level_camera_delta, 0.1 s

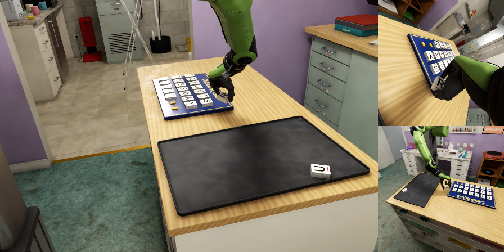R 89 395 915, 21 94 26, -66 -6 75, 21, tips 15 23 124, 15 72 125, 7 45 64, -10 42 56. Base. Camera 1344, -3 48 88, 100 7 0

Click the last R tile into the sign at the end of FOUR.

R507495544512533497485t502518496i503483496m500500500r500500500 B500500500
